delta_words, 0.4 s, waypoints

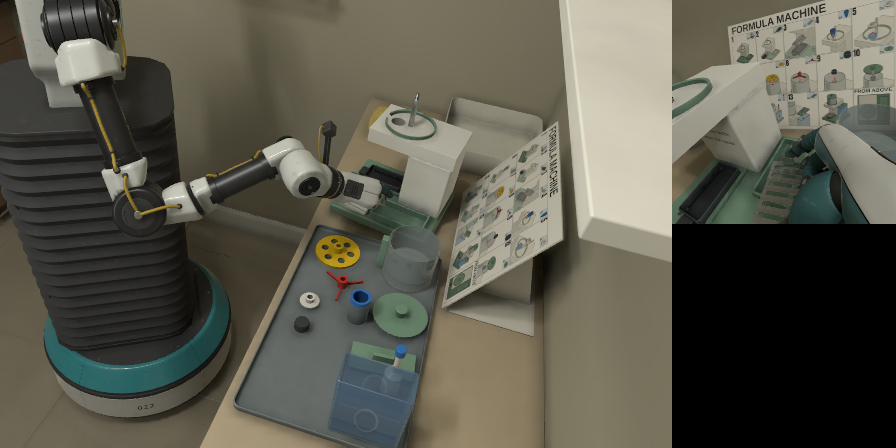R 155 752 956, 24 64 73, 95 0 -31, 59, tips 15 -3 125, 15 97 126, 7 45 63, -11 42 56, -22 41 51. Base. Camera 1633, 7 67 74, 99 -11 0

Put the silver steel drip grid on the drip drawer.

R left 14 down 9 away 39 tipaway 2 cw 5 close 15t499515501i500486502m500499500r500500500l500500500
